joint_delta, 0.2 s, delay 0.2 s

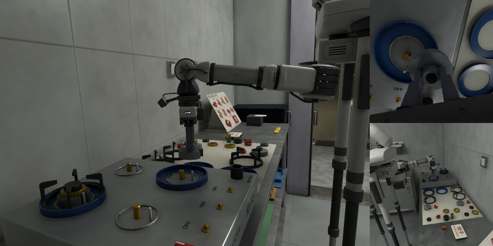R joints -93 95 83 81 86 98 -8, 597 468 179, 0 1 -100, 33 -94 -1, 27. Torso joints 684. Base. Camera 306 1103 372, 43 -89 -18, -90 -43 -5

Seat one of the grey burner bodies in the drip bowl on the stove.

R503502499483499500496473 B500500500
